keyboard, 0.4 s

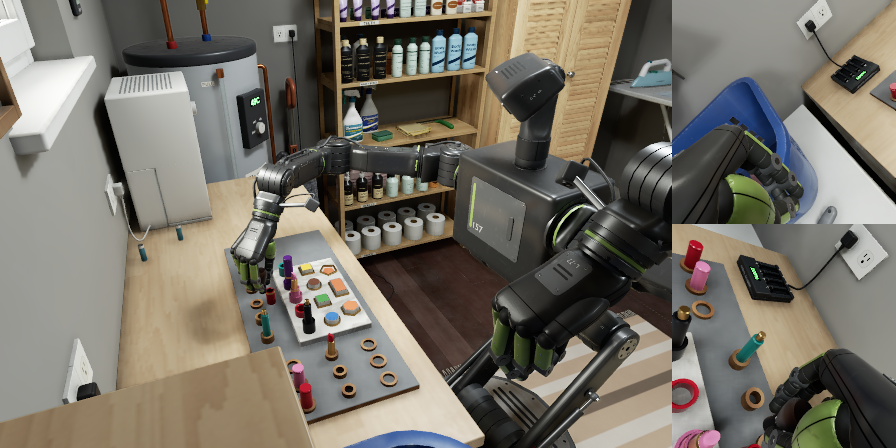R -178 588 789, 0 100 0, -48 0 -88, 10, tips 16 34 124, 23 60 125, 6 58 126, -10 40 62, -21 40 55. L 182 369 345, 0 100 -1, 97 0 23, 0, tips 15 -41 123, 24 -49 125, 6 -50 125, -10 -41 61, -22 -40 55. Camera 674, -2 49 87, 100 3 0

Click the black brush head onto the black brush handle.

R> d62 r43 s52 x10 ring 0 1 -3 little -1 1 -3 L> s1
